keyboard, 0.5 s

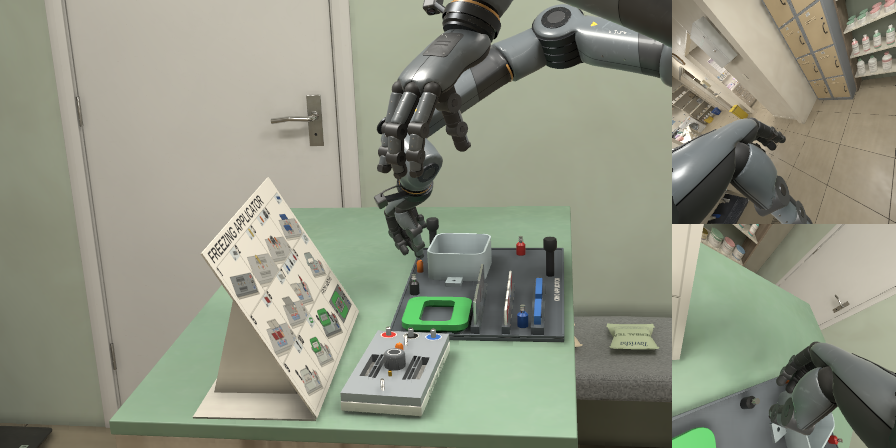R 102 651 1926, 25 97 6, -41 5 91, 26, tips 17 25 123, 25 68 125, 6 68 125, -13 40 66. L 85 285 1180, 0 100 0, 71 0 70, 96, tips 17 13 122, 29 -106 123, 6 -107 125, -18 -107 121. Camera 748, -2 29 96, 100 7 0

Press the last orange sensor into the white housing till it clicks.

R> d13 f16 w96 i4 e9 l3 x1
